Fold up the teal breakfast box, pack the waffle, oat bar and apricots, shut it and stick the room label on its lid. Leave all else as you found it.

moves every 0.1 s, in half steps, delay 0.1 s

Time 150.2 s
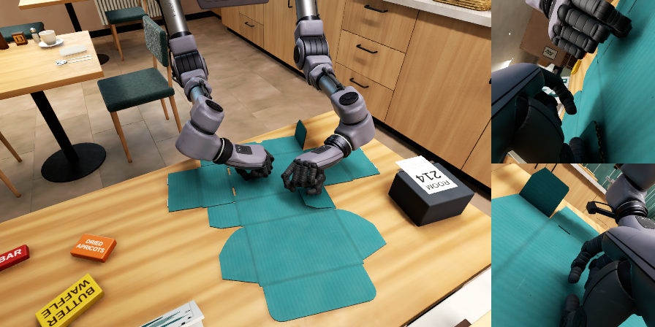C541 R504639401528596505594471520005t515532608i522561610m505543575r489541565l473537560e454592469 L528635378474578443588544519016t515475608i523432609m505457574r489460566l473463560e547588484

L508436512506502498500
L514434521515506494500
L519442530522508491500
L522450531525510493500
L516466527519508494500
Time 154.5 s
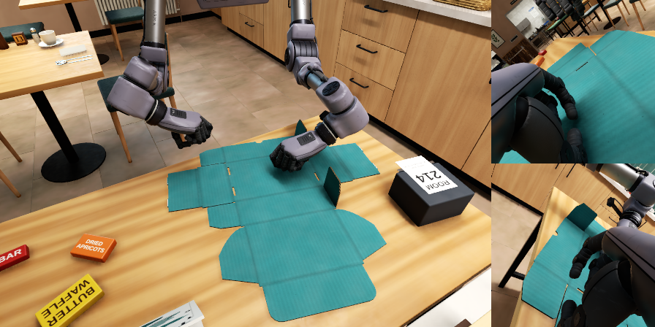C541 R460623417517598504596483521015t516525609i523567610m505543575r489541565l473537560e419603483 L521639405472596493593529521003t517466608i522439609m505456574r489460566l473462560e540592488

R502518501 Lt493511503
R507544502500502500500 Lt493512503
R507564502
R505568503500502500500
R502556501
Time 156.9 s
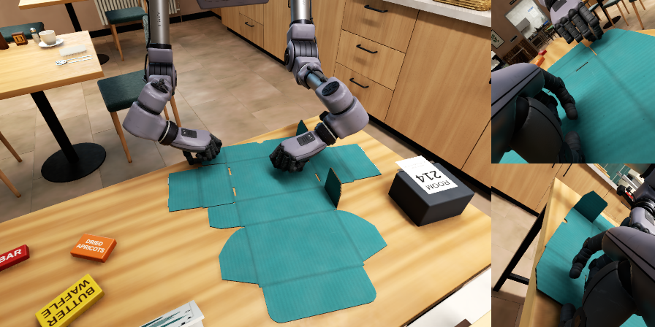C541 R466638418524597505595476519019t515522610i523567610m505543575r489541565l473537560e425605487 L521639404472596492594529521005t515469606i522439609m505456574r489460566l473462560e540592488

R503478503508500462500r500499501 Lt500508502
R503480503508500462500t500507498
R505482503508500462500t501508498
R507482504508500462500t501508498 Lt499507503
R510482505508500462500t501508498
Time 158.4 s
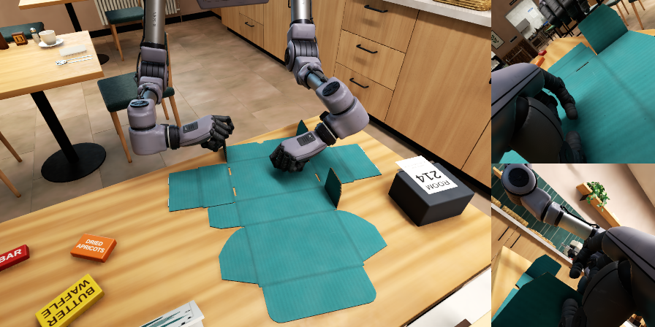C541 R483624421571569515568428514014t515526608i523567610m505543575r489540566l473537560e418604487 L521639404472596492594529520006t516469605i522439609m505456574r489460566l473462560e540592487

R543514512493500533500t500499500
R543520512493500533500
R543530512493500533500
R541540511495500524500
R536548510496500516500
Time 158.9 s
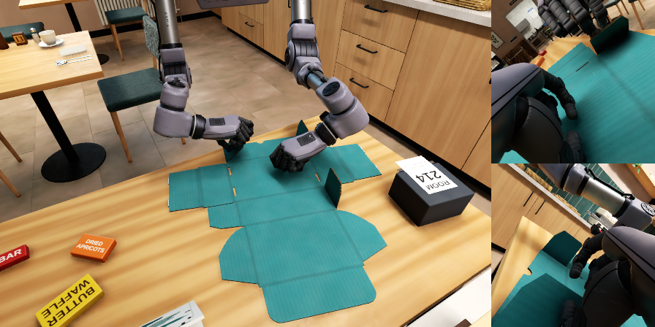C541 R494630423547588510586452517016t515525608i523567610m505543575r489540566l473537560e436607490 L521639404472596492594529520006t516469605i522439609m505456574r489460566l473462560e540592487

R524538510
hold
R499476502499500502500
R494434500499500502500
R481412487492504507500
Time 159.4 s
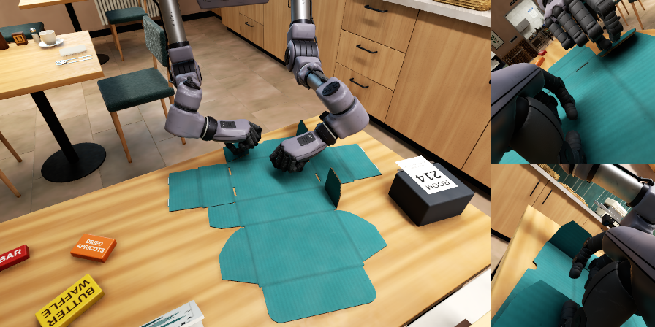C541 R497631424542590508588457518016t515525608i523567610m505543575r489540566l473537560e444606492 L521639404472596492594529520006t515469605i522439609m505456574r489460566l473462560e540592487

R467414474484506515500
R473444479485504513500
R489476493
hold
hold
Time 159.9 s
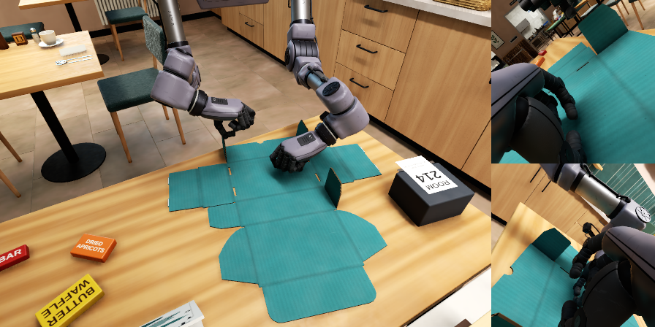C541 R492616419535594498592466519016t515525608i523567610m505543575r489540566l473537560e444605488 L521639404472596492594529520006t516469605i522439609m505456574r489460566l473462560e540592487

hold
hold
R501502504
R504504505
hold
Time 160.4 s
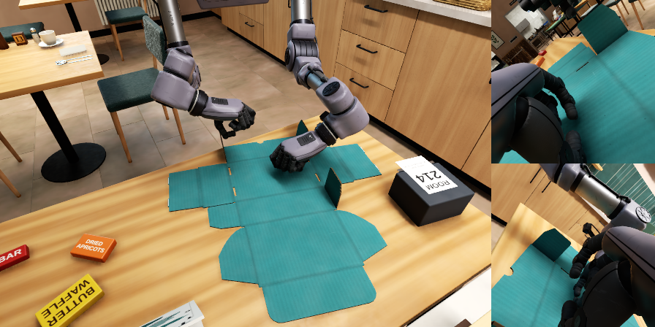C541 R492616419535593498592466519016t515525608i523567610m505543575r489540566l473537560e444605488 L521639404472596492594529520006t516469605i522439609m505456574r489460566l473462560e540592487

hold
hold
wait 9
R498502499498502501500
R483502465490504503500
R469502430480506504500
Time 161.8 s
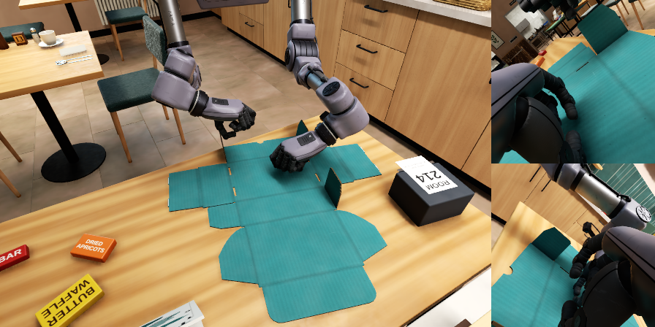C541 R492617418535594496592466519016t515525608i523567610m505543575r489540566l473537560e445605488 L521639404472596492594529520005t515469605i522439609m505456574r489460566l473462560e540592487

R462500413476508503500
R459500412474508504500
R460502414474508504500
R461506411474508504500
R463518411474508504500
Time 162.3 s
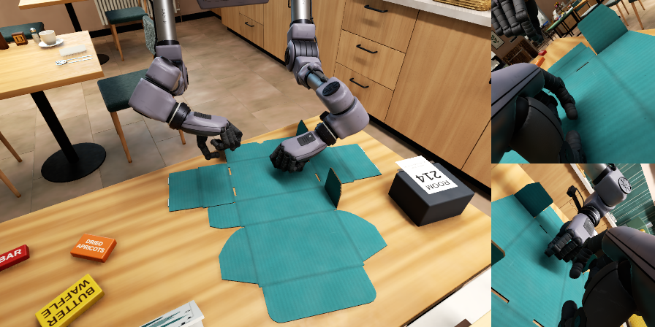C541 R481617393531591474594473519016t515525608i523567610m505543575r489540566l473537560e437600476 L521639404472596492594529520005t516469605i522439609m505456574r489460566l473462560e540592487

R467530416476508505500
R469546422479506506500
R473562429481504508500
R481580451487502506500
R490590474491502505500
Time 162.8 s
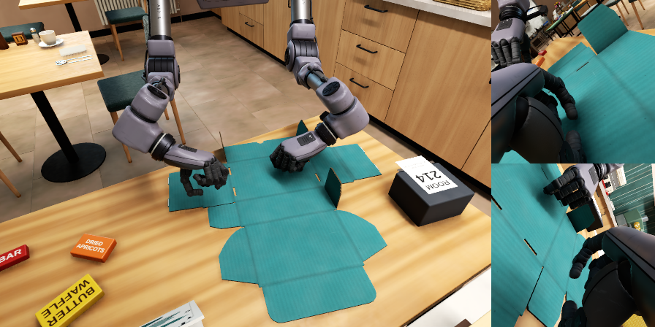C541 R473628371526586456596481519016t515525608i523567610m505543575r489540566l473537560e433593465 L521639404472596492594529520006t516469605i522439609m505456574r489460566l473462560e540592487

R498570492
R505542503
R511520507
R515508510
R522508510t501500500
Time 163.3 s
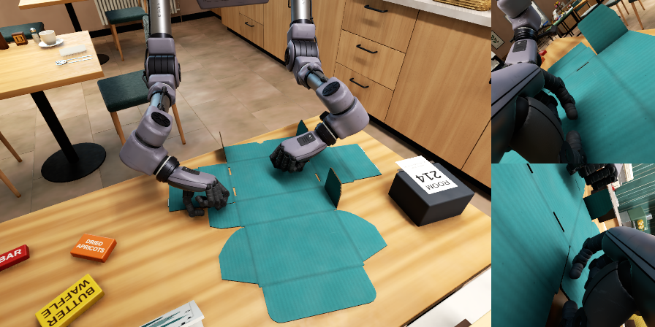C541 R473639368524585453597483519015t515525608i523566609m505543575r489540566l473537560e435590463 L521639404472596492594529520006t516469605i522439609m505456574r489460566l473462560e540592487

R522508510i500502501
R515508510i500503501
Rt501501500
hold
Ri500502501 Lt499507502
Rt501502500
R509506508501500498500
R511498507503502489500
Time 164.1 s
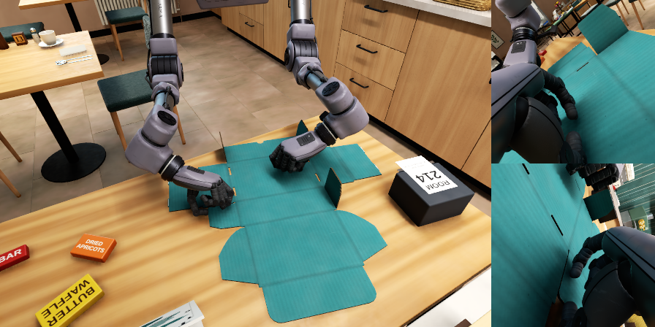C541 R475639368524585453597484519017t515524608i523568609m505543575r489540566l473537560e437591463 L521639404472596492594529521007t516470606i522439609m505456574r489460566l473462560e540592487

R510486505506504477500t502503500i500501501
R509480503505504469500t502504499i500499500
R509480503506506465500t502506498
R507482504506506465500
R508484506506506463500t502508497
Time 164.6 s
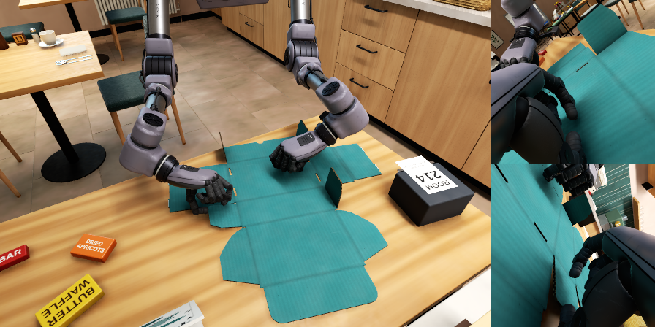C541 R476635368538581455592465514020t515521610i523568610m505543575r489540566l473537560e432591463 L521639404472596492594529521007t515470606i522439609m505456574r489460566l473462560e540592487

R510484505506506463500t502509497 Lt499507502
R511484507506508463500t503510497
R514482506503508462500
R517484508503506462500t504509498
R523482508504506463500
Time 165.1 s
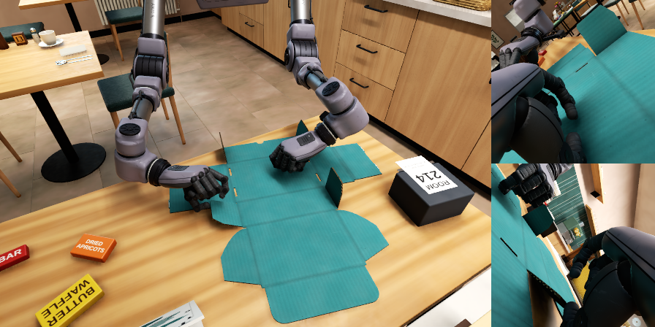C541 R477629367558567454578437507016t514525607i523568610m505543575r489540566l473537560e425590463 L521639404472596492594529521007t515470606i522439609m505456574r489460566l473462560e540592487

R532482509503506468500
R541486511503504474500t504501501
R550490512503502482500t503498503
R556498513502498499500t503494504
R560502513500494515500t501493505
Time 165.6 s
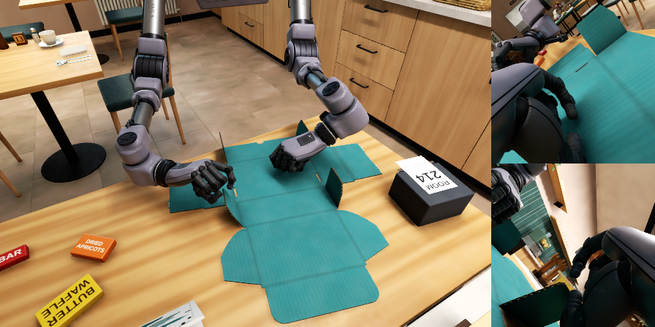C541 R485623368571553453561421502007t517533605i523568610m505543575r489540566l473537560e427590463 L521639404472596492594529521007t515470606i522439609m505456574r489460566l473462560e540592488

R551500512497492524500t500494504
R545502512496490530500t499495503
R541510513497490532500t499497501
R543514512497490532500t499498500
R541524513497490532500t498500500
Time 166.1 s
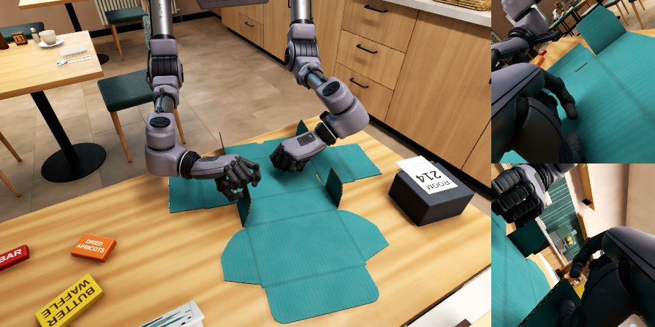C541 R498625370561566457576436509017t517524610i523568610m505543575r489540566l473537560e437592465 L521639404472596492594529521006t515469605i522439609m505456574r489460566l473462560e540592487

R541530513495490533500 Lt500507503
R539542511497494524500t499501499
R534550511498496513500
R522536510t500501499 Lt500508502
R508512506t500501499
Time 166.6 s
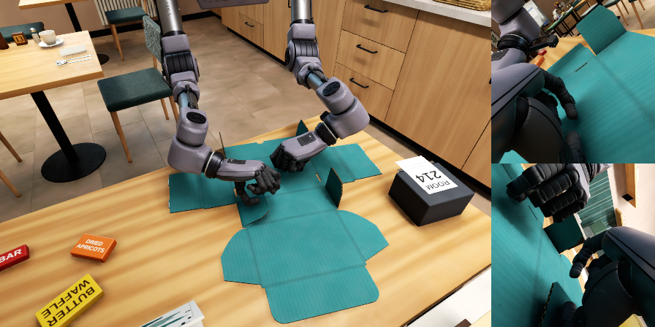C541 R508634373548577458588455517017t515524609i523568610m505543575r489540566l473537560e449589463 L521639404472596492594529521006t515469606i522439609m505456574r489460566l473462560e540592487

R498478507502500501500
R496448507502500501500
R486434510506498507500
R478436517512494513500
R469444522517492516500
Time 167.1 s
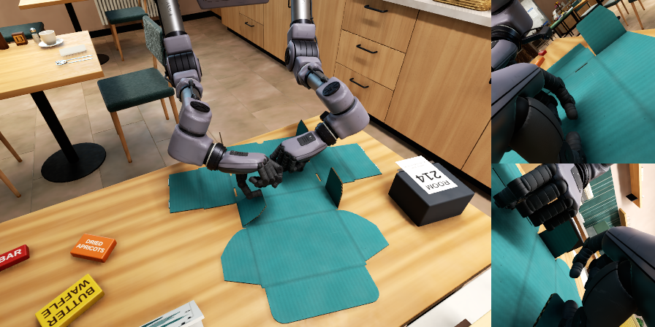C541 R507626374546579460589458517016t515525608i523568610m505543575r489540566l473537560e450590465 L521639404472596492594529520006t515469606i522439609m505456574r489460566l473462560e540592487

R469454524520490517500
R478474517514494513500
R492490507
hold
hold
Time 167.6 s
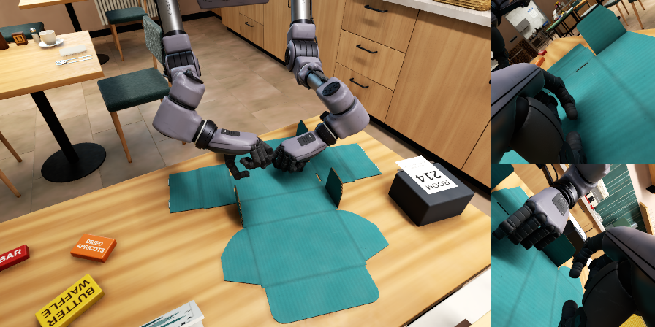C541 R501616378538588472592466518016t515525608i523568610m505543575r489540566l473537560e449589463 L521639404472596492594529520006t515469606i522439609m505456574r489460566l473462560e540592487

hold
hold
hold
hold
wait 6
R460500520506496505500
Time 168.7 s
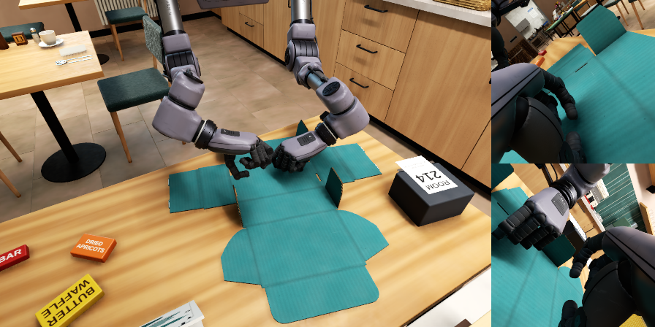C541 R501616378538588472592466518016t515525608i523568610m505543575r489540566l473537560e449589463 L521639404472596492594529520006t515469606i522439609m505456574r489460566l473462560e540592487

R417496535512494511500
R395496541517494514500
R399498540516494512500
R396504537514492513500 Lt501507502
R397512533512494513500
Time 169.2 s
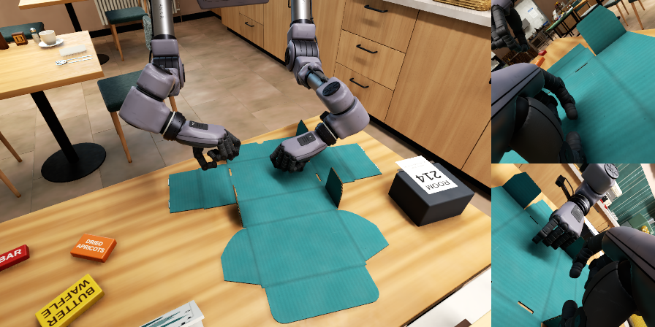C541 R479615386530594483594473519016t515525608i523568610m505543575r489540566l473537560e437592465 L521639404472596492594529520006t515470606i522439609m505456574r489460566l473462560e540592487

R396526522510496512500
R400542515507498508500
R402552508505498509500
R410558506502498508500
R433574505502500506500
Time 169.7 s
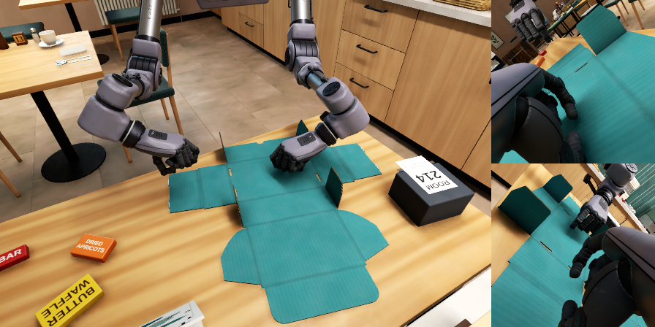C541 R452625390522597489596481520016t515525608i523568610m505543575r489540566l473537560e419592467 L521639404472596492594529520006t516469606i522439609m505456574r489460566l473462560e540592487

R458586506501500504500
R483570507 Lt500507502
R500540506
R512518507
R517506508
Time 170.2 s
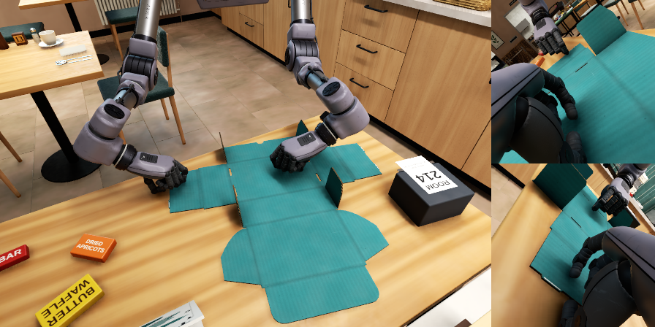C541 R445640390520597490596482521015t515525607i523568610m505543575r489540566l473537560e415592467 L521639404472596492594529520007t516470605i522439609m505456574r489460566l473462560e540592487

R522506510t500500501
R522506510
R515504508t501500502
R513506509 Lt499507502
hold
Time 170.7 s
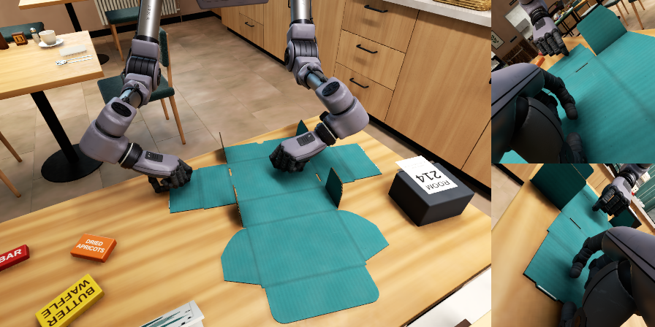C541 R447640391519598489596484521017t515523609i523568610m505543575r489540566l473537560e418593468 L521639404472596492594529520008t516471606i522439609m505456574r489460566l473462560e540592487

Rt500503500 Lt499506502
hold
Rt501504500
R509500508503500491500
R511486507505502482500t501505500
R508478506507502473500t501507499
R507476504507502467500
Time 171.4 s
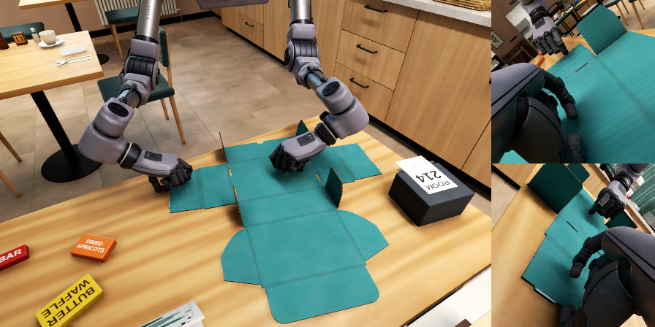C541 R448638391524597491596478520020t515521610i523568610m505543575r489540566l473537560e416593468 L521639404472596492594529521007t515470606i522439609m505456574r489460566l473462560e540592487

R507478504508504462500t502510497
R507480504508504462500
R508480506507504460500t502511497
R512482505507504460500t502511497
R516482506506504463500t502511497
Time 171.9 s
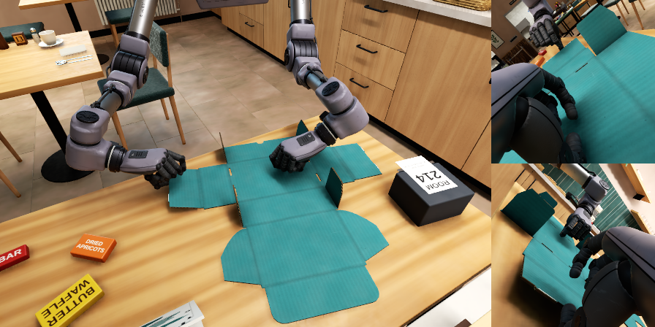C541 R448632391552585495585449514018t515522609i523568610m505543575r489540566l473537560e409589466 L521639404472596492594529521008t515471606i522439609m505456574r489460566l473462560e540592487

R521478508505502461500 Lt500505502
R526478511506502463500t502506500
R533478511505504469500t502503502
R539482513505502476500t501499503
R546486514503500482500t501496503
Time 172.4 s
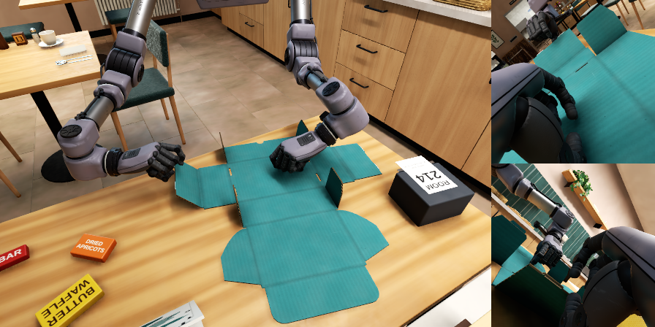C541 R452624391576565496565425509008t516533604i523568610m505543575r489540566l473537560e407586464 L521639404472596492594529521007t515470606i522439609m505456574r489460566l473462560e540592487

R552490520502500493500t500493504
R558490533501498504500t500491505
R558478533499496511500t499493503
R553464524497496518500t500496502 Lt500506502
R555458517497496520500t500497501
